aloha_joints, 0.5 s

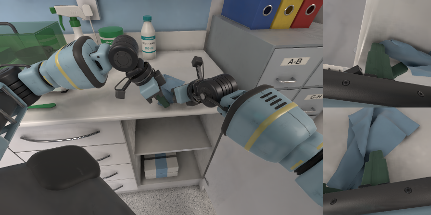R joints 116 -15 -84 54 -103 34 3, 601 298 886, 33 78 -54, 92 -39 0, 0. L joints 99 69 -55 120 84 -74 8, 520 286 886, 39 -33 -86, 64 77 0, 0. Torso joints 297. Head 39 41. Camera 211 52 1205, 59 47 -66, 63 -78 0
[1.734, 1.209, -0.957, 2.089, 1.474, -1.288, 0.135, 0.00, 2.032, -0.261, -1.474, 0.942, -1.790, 0.597, 0.047, 0.00, 0.297, 0.680, 0.719]

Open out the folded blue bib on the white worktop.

[1.730, 1.202, -0.964, 2.080, 1.474, -1.292, 0.132, 0.00, 2.012, -0.249, -1.445, 0.904, -1.706, 0.626, -0.093, 0.00, 0.296, 0.678, 0.719]
